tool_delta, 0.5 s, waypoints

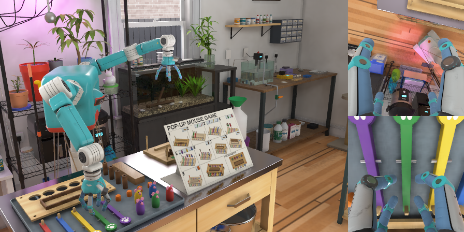R -302 675 1067, -1 100 0, -100 -1 9, 45, tips 0 -30 123, 29 0 123, 0 29 123, -29 0 123. L -40 359 1958, 0 100 0, 11 0 -99, 126, tips 0 73 123, 73 0 123, 0 -73 123, -73 0 123. Base. Camera 1625, -1 29 96, 100 2 0

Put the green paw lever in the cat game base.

R500500518500500500484t500508500i491500500m500491500r509500500 L500500500 B500500500
